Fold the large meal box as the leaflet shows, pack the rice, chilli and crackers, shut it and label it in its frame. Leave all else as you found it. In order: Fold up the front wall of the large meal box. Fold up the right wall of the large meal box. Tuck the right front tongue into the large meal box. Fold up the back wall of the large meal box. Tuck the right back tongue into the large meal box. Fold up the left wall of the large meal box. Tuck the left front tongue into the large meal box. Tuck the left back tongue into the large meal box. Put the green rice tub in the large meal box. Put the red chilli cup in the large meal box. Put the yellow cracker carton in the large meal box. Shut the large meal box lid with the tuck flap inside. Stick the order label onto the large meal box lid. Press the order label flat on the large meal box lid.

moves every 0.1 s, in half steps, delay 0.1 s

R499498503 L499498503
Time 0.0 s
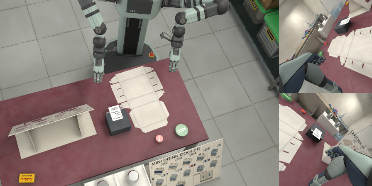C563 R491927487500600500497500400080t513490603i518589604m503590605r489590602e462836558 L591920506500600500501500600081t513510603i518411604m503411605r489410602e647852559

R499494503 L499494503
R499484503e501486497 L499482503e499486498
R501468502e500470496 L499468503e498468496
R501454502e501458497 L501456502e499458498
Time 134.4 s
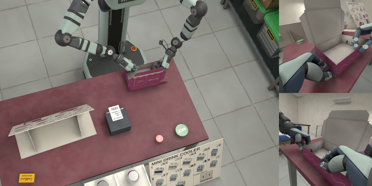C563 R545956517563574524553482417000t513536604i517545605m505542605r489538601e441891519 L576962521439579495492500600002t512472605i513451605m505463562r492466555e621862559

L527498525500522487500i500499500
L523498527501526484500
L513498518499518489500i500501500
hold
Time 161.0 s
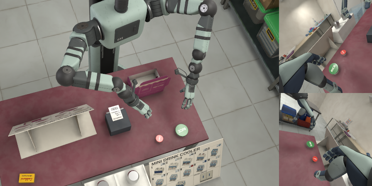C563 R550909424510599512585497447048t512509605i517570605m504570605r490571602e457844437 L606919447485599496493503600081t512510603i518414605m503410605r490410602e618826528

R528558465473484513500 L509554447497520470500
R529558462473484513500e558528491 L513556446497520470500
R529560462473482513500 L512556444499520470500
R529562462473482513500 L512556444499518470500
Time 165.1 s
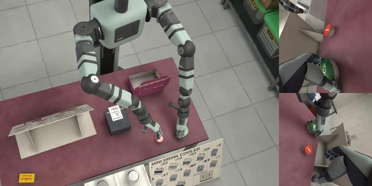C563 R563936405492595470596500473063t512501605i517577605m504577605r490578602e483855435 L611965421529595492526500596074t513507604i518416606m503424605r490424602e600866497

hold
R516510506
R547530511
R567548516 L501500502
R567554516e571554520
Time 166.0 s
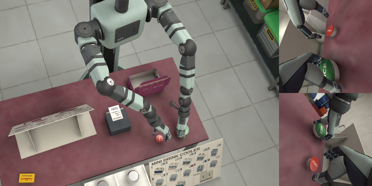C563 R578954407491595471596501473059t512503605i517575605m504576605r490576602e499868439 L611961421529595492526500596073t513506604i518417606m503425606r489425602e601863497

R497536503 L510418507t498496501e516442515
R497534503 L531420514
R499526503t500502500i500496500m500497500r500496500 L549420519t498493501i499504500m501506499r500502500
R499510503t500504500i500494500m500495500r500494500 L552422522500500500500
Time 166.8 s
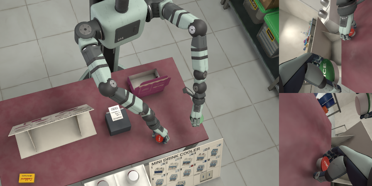C563 R578964408492595470596500473048t512508605i517568605m504569605r490569602e502876441 L624925425530595491526501596072t512507604i517420606m504425605r489426602e607836508

R498500501t500504500i500495500m500495500r500495500
Rt500504500i500495500m500495500r500495500 L500500500
Rt500504500i500495500m500495500r500496500
Rt500505500i500496500m500495500r500495500
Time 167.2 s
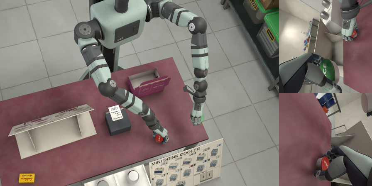C563 R578964407492595470596500473038t512512605i517562605m504563605r490563602e502876442 L623922425529595492526500596072t512508604i517421606m503425606r489426602e607833509

Rt500505500i500496500m500495500r500496500
Rt501500500i500496500m500495500r500496500
Rt500502500i500499500m500499500r500495500
Rt500507499i500498499m500499499
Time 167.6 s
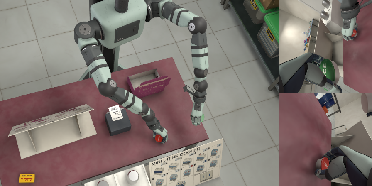C563 R578964408492595470596500473033t513513605i517558605m504559606r490558602e502876442 L623922425530595492526500596072t512508604i517421606m503425606r489426602e607832509

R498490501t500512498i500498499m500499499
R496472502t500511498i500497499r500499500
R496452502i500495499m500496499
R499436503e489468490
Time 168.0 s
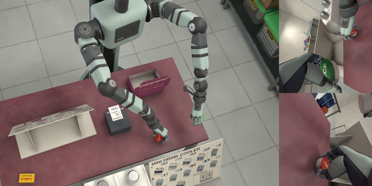C563 R578960407492595470596500473031t513516604i517559605m504560606r489557602e502874441 L623922425529595492526500596072t512508604i517421606m503425606r489426602e607833509

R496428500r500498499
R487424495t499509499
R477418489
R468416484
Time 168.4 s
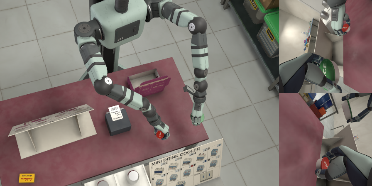C563 R576945407492595470596500473031t513515604i518559605m503560605r489556602e497864438 L623922425529595492526500596072t512508604i517421606m503425606r489426602e607833509

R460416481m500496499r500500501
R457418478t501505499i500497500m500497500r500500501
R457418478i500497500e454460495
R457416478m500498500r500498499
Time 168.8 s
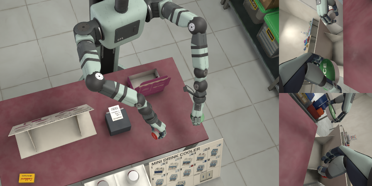C563 R567924401492595470596500473015t513526603i517553604m504555605r489555602e485850436 L623922425529595492526500596072t512508604i517421606m503425606r489426602e607833509

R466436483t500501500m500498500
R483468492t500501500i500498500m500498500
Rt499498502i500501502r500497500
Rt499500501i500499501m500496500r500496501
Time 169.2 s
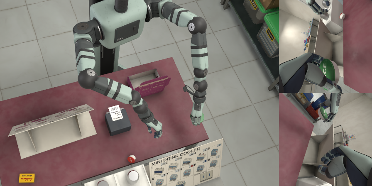C563 R562916399492595470596500473012t513527603i517551604m504553605r489554601e480845436 L623922425530595492526500596072t512508604i517421606m503425606r489426602e607833509

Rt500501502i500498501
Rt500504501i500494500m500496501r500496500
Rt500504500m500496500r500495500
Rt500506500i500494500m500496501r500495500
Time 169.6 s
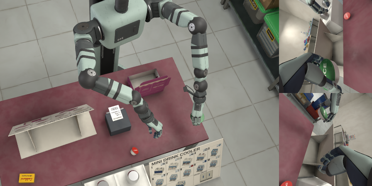C563 R563916399492595470596500473008t513528605i517548606m504549605r489549602e480845436 L623922425529595492526500596072t512508604i517421606m503425606r489425602e607833509

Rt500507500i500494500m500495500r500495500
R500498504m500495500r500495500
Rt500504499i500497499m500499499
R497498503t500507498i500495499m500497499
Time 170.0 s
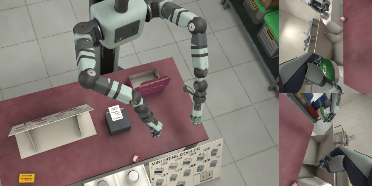C563 R563916399492595470596500473000t513533605i517543606m504543605r489543602e480845436 L623922425530595492526500596072t512508604i517421606m503425606r489425602e607833509

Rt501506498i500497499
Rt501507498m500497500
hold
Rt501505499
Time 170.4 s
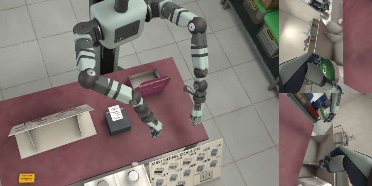C563 R563916399492595470596500473000t512535605i518542606m504542605r489542602e480845436 L623922425530595492526500596072t512508604i517421606m503425606r489425602e607833509

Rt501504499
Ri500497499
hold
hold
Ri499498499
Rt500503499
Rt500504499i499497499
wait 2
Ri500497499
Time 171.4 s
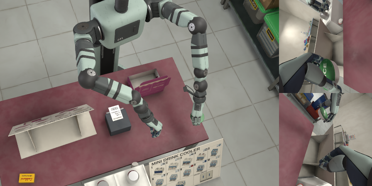C563 R563916399492595470596500473000t512535605i518543606m503541605r489542602e480845436 L623922425530595492526500596072t512508604i517421606m503425606r489425602e607833509

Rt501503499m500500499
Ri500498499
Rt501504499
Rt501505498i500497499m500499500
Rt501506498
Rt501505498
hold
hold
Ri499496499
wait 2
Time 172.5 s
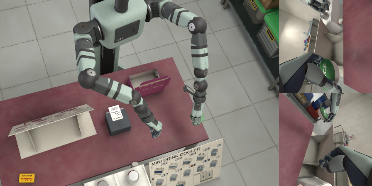C563 R563916399492595470596500473000t512536604i518543606m503542605r489542602e480845436 L623922425530595492526500596072t512508604i517421606m503425606r489425602e607833509

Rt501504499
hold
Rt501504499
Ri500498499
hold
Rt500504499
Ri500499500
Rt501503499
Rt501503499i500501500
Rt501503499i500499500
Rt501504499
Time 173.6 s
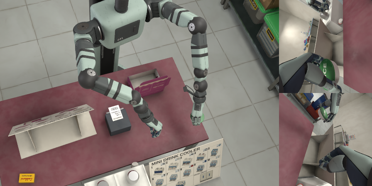C563 R563916399492595470596500473000t512534605i518542605m503542605r489542602e480845436 L623922425530595492526500596072t512507604i517421606m503425606r489425602e607833509

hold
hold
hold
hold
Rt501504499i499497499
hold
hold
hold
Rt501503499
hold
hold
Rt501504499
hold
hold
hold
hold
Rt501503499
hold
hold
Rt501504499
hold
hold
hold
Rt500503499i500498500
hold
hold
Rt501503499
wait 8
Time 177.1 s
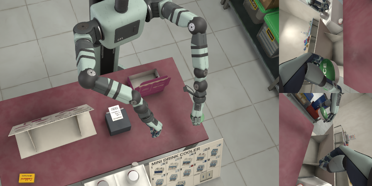C563 R563916399492595470596500473000t512534605i518542605m503542605r489542602e480845436 L623922425530595492526500596072t512507604i517421606m503425606r489425602e607833509

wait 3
Rt501502499i500502500
Rt500492501i501512503m500507502r501498498
Rt500475502i502531503m500520504r502489485
Rt499467501i503540500m501536502r503487467
Rt501466499i501537497m502541499r501493460
Rt501474497m502530497r500502468
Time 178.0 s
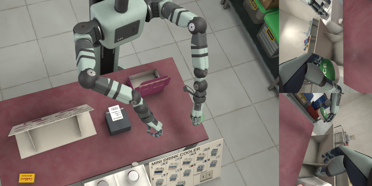C563 R563916399492595470596500473046t511510607i520572608m504566609r492529580e480845436 L623922425530595492526500596072t512507604i517421606m503425606r489425602e607833509

Rt501484497m501516497
Ri500506498r500503495
Rm500502499r500501499
R497502503 L497500503
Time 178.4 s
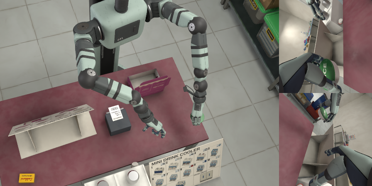C563 R563916399492595470596500473080t513490603i520587605m505589606r492533556e480845436 L623922425530595492526500596072t512507604i517421606m503425606r489425602e607833509

R497512503e504518500 L497512503e498520496
R498530501e504536500 L499530503e498538496
R498544501e504546500 L499544503e499550494
R501548502e506548499 L498548501e499552494
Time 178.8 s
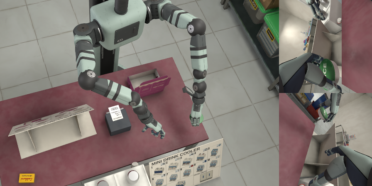C563 R562921399492595470596500473080t513490603i520588605m505590605r492533556e480849436 L623927425530595492526500596072t512507604i517421606m503425606r489425602e606836509

R499546503e506548499 L499546503e500552496
R499544503e504548500 L499544503e500552496
R497542503e504546500 L499542503e500550496
R497540503e504544500 L499538503e500548496
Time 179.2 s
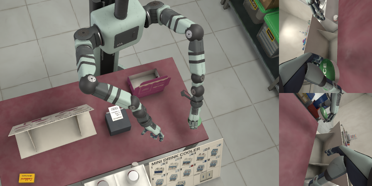C563 R563932399492595470596500473080t513490603i520588605m505590605r492533556e480859436 L623938425530595492526500596072t512507604i517421606m503425606r489425602e606846508

R498534501e504542500 L499534503e499544498
R498524501e503538501 L499524503e498538501
R499510503 Le500522500
hold
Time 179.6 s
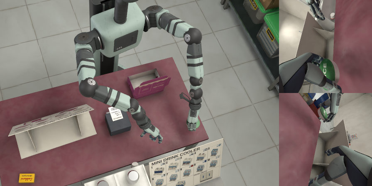C563 R562939399492595470596500473080t513490603i520588605m505590605r492533556e480868436 L623945425529595492526500596072t512507604i517421606m503425606r489425602e606855509

hold
hold
L498500501
hold
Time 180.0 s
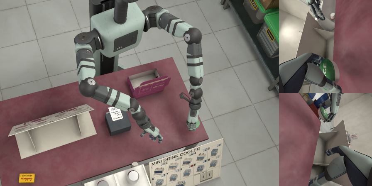C563 R562938399492595470596500473080t513490603i520588605m505590605r492533556e480867436 L623945425530595492526500596072t512507604i517421606m503425606r489425602e606855509

R499492503e504496500 L499490503e498498496
R499478503e504482500 L499476503e498484496
R499462503e504468500 L499462503e500470496
R497450503e504458500 L497452503e500462496
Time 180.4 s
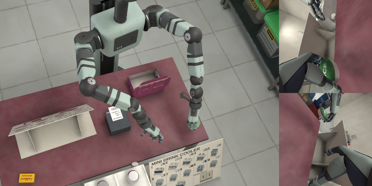C563 R563935399492595470596500473080t513490603i520588605m505590605r492533556e480865436 L623941425529595492526500596072t512507604i517421606m503425606r489425602e606853509

R496442502e503452501 L499442503e499456498
R498446501e505454502 L499446503e499458498
R501454502e506460499 L499454503e498462496
R501458502e506462499 L499458503e500464496
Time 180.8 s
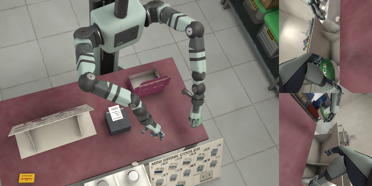C563 R562924399492595470596500473080t513490603i520588605m505590605r492533556e480855436 L623930425530595492526500596072t512507604i517421606m503425606r489425602e606842509

R499456503e504460500 L498456501e500464496
R497458503e504460500 L499456503e500464496
R497458503e504462500 L497458503e500464496
R499456503e504462500 L497456503e500464496
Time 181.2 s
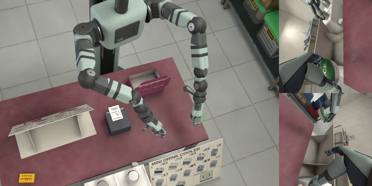C563 R562915399492595470596500473080t513490603i520588605m505590605r492533556e480846436 L623921425530595492526500596072t512507604i517421606m503425606r489425602e606833509

R499464503e506466499 L499464503e502470495
R498476501e506474499 L499474503e501480493
L499490503e501496493
hold
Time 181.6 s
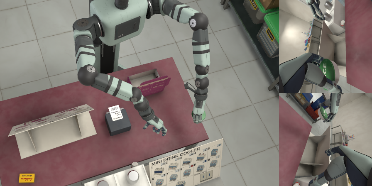C563 R562908399492595470596500473080t513490603i520588605m505590605r492533556e480838436 L623915425529595492526500596072t512507604i517421606m503425606r489425602e606825509

hold
hold
hold
R490520498493486503500t500507501i500498500m500498500 L490510540
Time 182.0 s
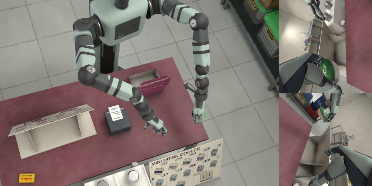C563 R562909399492595470596500473080t513490603i520588605m505590605r492533556e480837436 L623915425529595492526500596072t512507604i517421606m503425606r489425602e606825509

R485544491488474508500t500510501i500494500m500494500 L483524578
R482556489489472509500i500491500m500491500 L481532592
R482554489488472508500t500506500i500491499m500489500 L478532591
R480554489486470508500t500506500i500498499m500494500 L474536587
